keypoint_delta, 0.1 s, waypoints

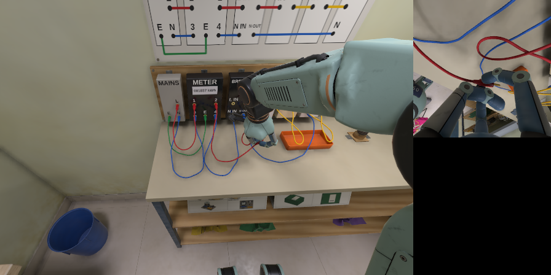R 189 444 402, 26 95 14, 84 -30 46, 18, tips 0 28 102, 12 1 130, -10 3 130. Base. Camera 535, 0 72 70, 100 0 0

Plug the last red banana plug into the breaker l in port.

R495496504508495511482504501t500500500i487499493m515499489 B500500500
